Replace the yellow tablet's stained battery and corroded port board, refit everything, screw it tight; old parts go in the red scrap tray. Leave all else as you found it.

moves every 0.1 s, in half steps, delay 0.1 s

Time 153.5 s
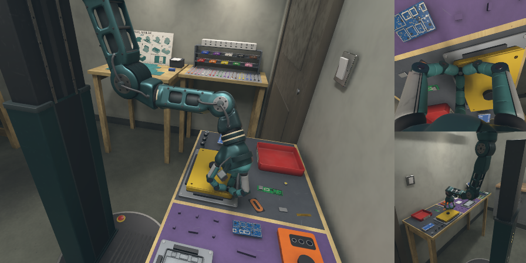C529 R528610364499600501426499567011t500487636i512507636m488507636e454545399

hold
R500500500500496498500
Rt500504498i492495494m509495494
hold
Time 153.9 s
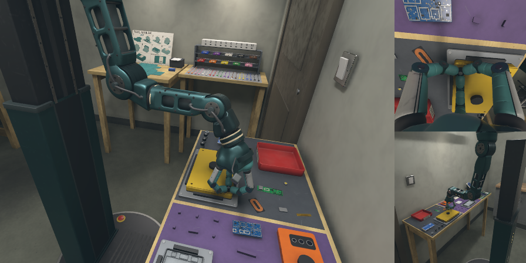C529 R528610364500600500419500559011t500487636i512507636m488507636e453545399

Rt500503498i494496495m507496495
R500500500500506500500t500501499i498499498m502498498
R500500500500514500500t500500499i501500500m499500500
R500500500500532500500t500499500
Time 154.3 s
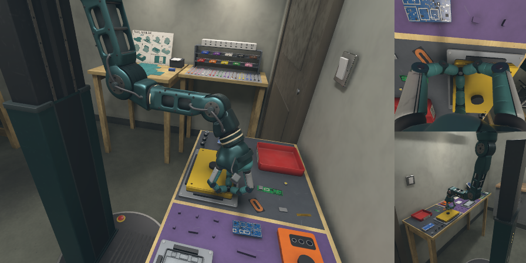C529 R528610364500600500422500563013t500486636i513507636m487508637e453545399

R500500500500552500500t500498500i501501500m499501500
R500500502500578500500t500497500i502501500m498501500
R500500502498598500500t500495500i505503500m496503500
R502500500498610500500t500495500i504502500
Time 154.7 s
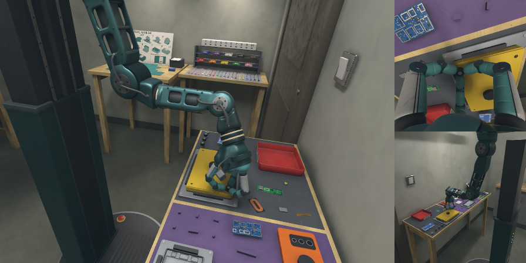C529 R528610365500600500463500593019t500483636i515509636m485509637e459544400

R504498499500612500500
R504498499500612500500
R502500500500612500500
R500500500500610500500
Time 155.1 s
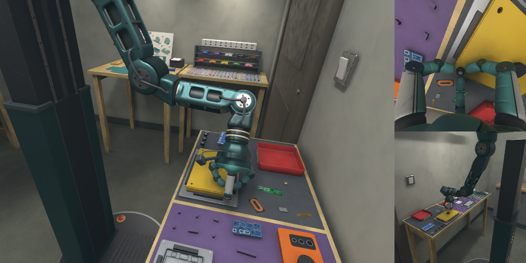C529 R528610365501600500551500586025t500479636i518510636m482510637e473538397

R500498500500610500500
R500498500500612502500
R500500498500612502500
R502500498500610500500
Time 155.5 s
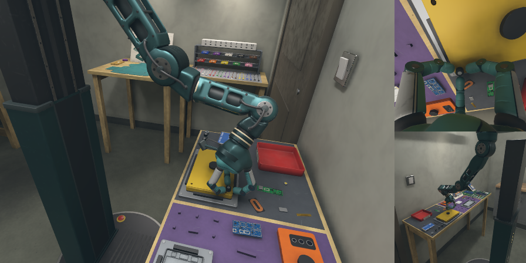C529 R528610365500600500594500533025t500479636i518510636m482510637e486529390

R502500498500610500500
R500498498500610500500
R498498498502612500500
R498500500502612500500
